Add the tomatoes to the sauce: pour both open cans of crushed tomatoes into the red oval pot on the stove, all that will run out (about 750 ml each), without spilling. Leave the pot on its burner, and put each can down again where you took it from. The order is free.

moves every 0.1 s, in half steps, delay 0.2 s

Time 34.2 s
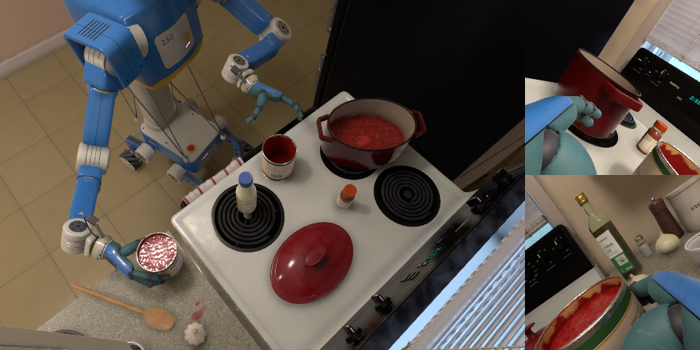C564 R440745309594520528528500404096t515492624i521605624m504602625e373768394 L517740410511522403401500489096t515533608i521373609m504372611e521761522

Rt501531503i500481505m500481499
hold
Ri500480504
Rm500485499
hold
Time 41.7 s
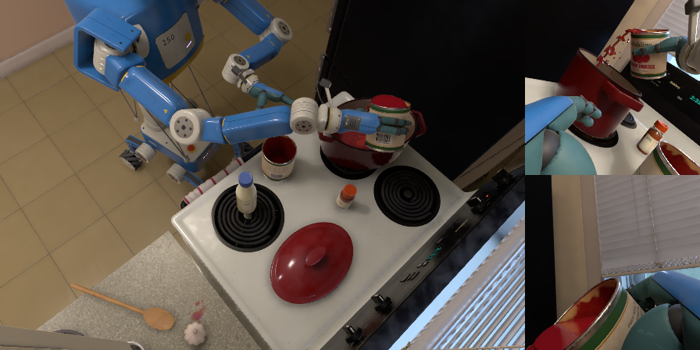C564 R587701386584545531553446435093t513491624i521601625m503599626e456723396 L517740410511522403401500489096t515533608i521373609m504372611e521761522

R496494499476500498500
R494494497477500497500
R494496497477500497500
R494496497477500497500
R494496497479500498500
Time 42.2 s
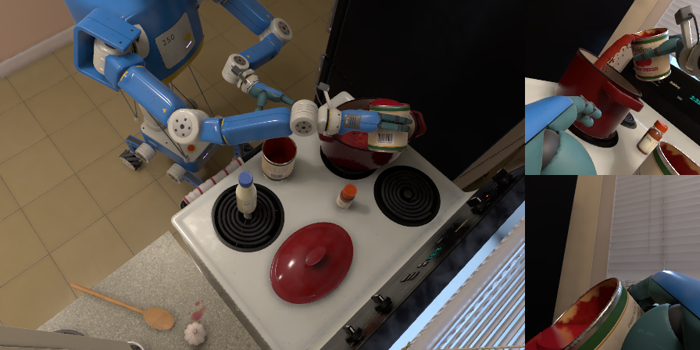C564 R588701384585548523552433447093t513491624i521601625m503599626e456722395 L517740410511522403401500489096t515533608i521373609m504372611e521761522

R494498497479500498500
R494498497476500498500
R496500499476500498500
R496500499477500497500
R496500499477500497500
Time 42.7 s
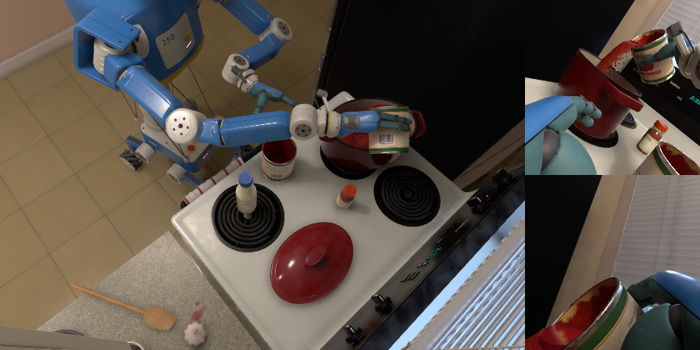C564 R588703382586550512551423462093t514491624i521601625m503599626e454720393 L517740410511522403401500489096t515533608i521373609m504372611e521761522

R496500499477500497500
R496500499477500497500
R496502501479500498500
R496502501477500500500
R496500504476500498500
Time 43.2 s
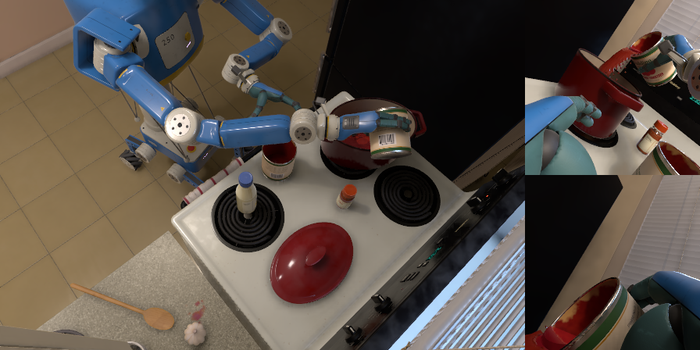C564 R588704380587550504549416476093t514491624i521601625m504599626e454720393 L517740410511522403401500489096t515533608i521373609m504372611e521761522

R496498504477500497500
R494500506477500497500
R496498507479500498500
R496494510479500498500
R496490513476500498500
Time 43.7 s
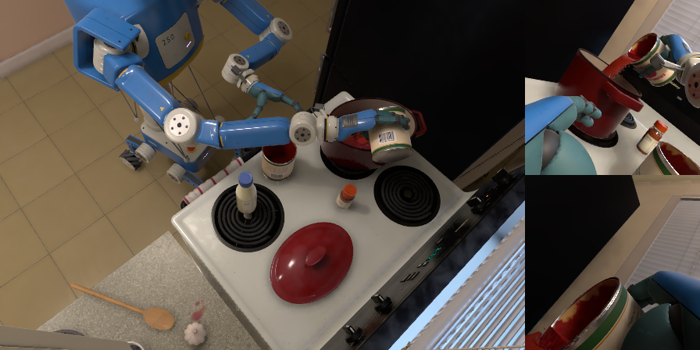C564 R588705380588548493548412494093t514491624i522601625m504599626e453720392 L517740410511522403401500489096t515533608i521373609m504372611e521761522

R494488514475500497500
R496486516472500497500
R497484517469500497500
R497482520466500497500
R496478521466500497500
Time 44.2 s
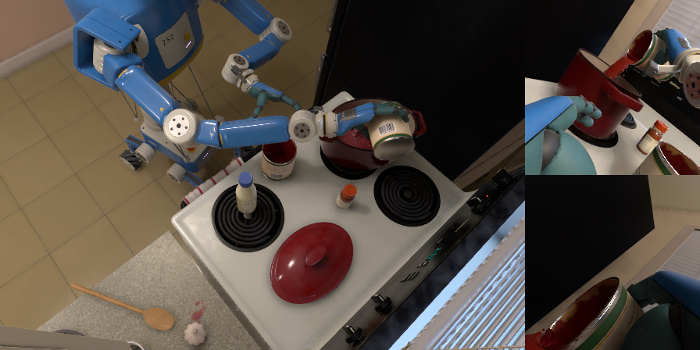C564 R587703383589543483546412514093t514491624i522601625m504599626e453720392 L517740410511522403401500489096t515533608i521373609m504372611e521761522

R494474523465500496500
R494474523465500496500
R496478521467500498500
R496482518473500498500
R496486516479500498500
